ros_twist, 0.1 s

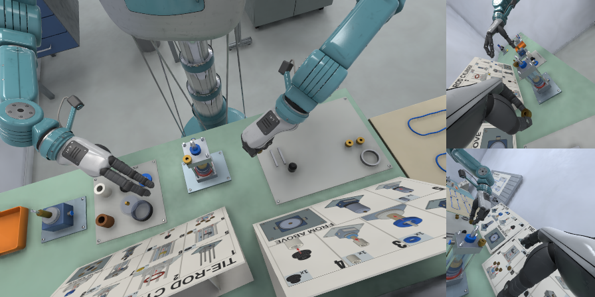R 524 -1 203, 4 47 -88, 44 78 44, 96, tips 15 -12 123, 21 106 124, 4 106 125. L 408 252 142, 0 1 -100, -60 80 0, 6, tips 16 -30 124, 16 -59 125, 6 -45 63. Base. Camera 658 256 669, -42 -15 -90, -14 99 -10

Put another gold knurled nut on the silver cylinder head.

right_twist: {linear: {x: 0.000, y: 0.000, z: 0.000}, angular: {x: 0.00, y: 0.00, z: 0.00}}
right_gripper: {position: 0.096}
right_thumb: {thumb_x: 0.000, thumb_y: 0.000, thumb_z: 0.000}
right_index: {index_x: 0.000, index_y: 0.000, index_z: 0.000}
right_middle: {middle_x: 0.000, middle_y: 0.000, middle_z: 0.000}
left_twist: {linear: {x: 0.003, y: -0.189, z: 0.126}, angular: {x: -0.04, y: 0.00, z: -0.03}}
left_gripper: {position: 0.000}
left_thumb: {thumb_x: 0.000, thumb_y: 0.000, thumb_z: 0.000}
left_index: {index_x: 0.000, index_y: 0.000, index_z: 0.000}
left_middle: {middle_x: 0.000, middle_y: 0.000, middle_z: 0.000}
cmd_vel: {linear: {x: 0.000, y: 0.000}, angular: {z: 0.00}}
